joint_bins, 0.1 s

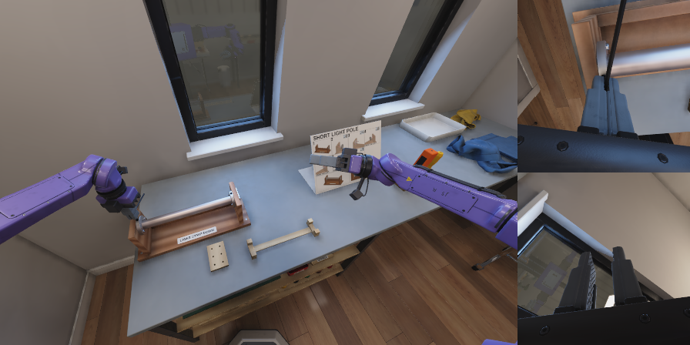R joints 101 66 66 95 27 -55 -51, 568 -171 380, 27 96 -5, -71 24 66, 22. L joints 104 75 66 96 62 96 -7, 487 437 198, -1 3 -100, 2 -100 -3, 3. Torso joints 841. Base. Head 0 45. Camera 130 -1 760, 71 0 -71, 0 -100 0

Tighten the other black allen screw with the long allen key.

128 128 128 128 128 128 128 60 129 129 127 130 128 127 118 0 128 128 128 128 128 128
